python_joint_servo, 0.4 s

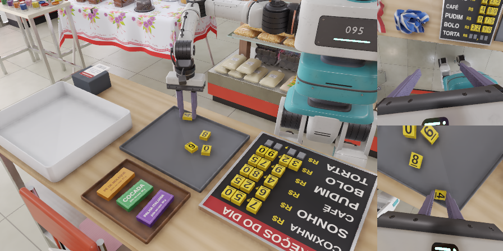R joints 85 105 -95 119 86 -80 7, 280 -491 875, 0 0 -100, 12 -99 0, 35. L joints 130 45 -82 122 -45 103 -95, 266 158 1159, 0 0 -100, 0 -100 0, 128. Torso joints 358. Base. Camera 1171 -112 1573, -73 -31 -61, -36 93 -5
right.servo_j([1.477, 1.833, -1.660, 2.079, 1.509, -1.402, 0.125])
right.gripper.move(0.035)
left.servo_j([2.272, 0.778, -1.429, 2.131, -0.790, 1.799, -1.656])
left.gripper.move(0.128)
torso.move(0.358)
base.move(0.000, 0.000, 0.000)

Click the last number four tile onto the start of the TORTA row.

right.servo_j([1.498, 1.832, -1.586, 2.115, 1.548, -1.489, 0.132])
right.gripper.move(0.025)
